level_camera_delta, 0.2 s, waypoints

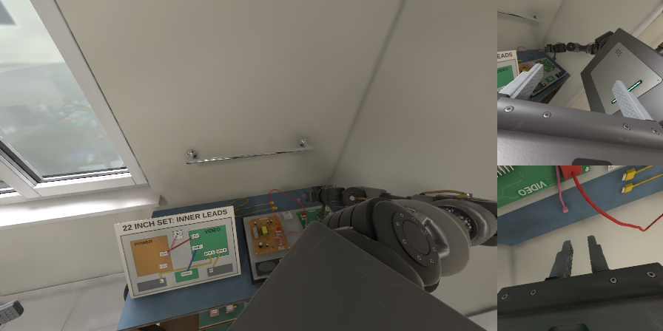R 299 646 578, -21 71 67, -98 -12 -17, 25. L -275 251 3, 86 7 51, 49 -38 -78, 110. Base. Head -46 38. Camera 786, 0 61 79, 100 0 0

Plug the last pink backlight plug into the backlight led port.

R519529526498477487500 L500500501 B500500500
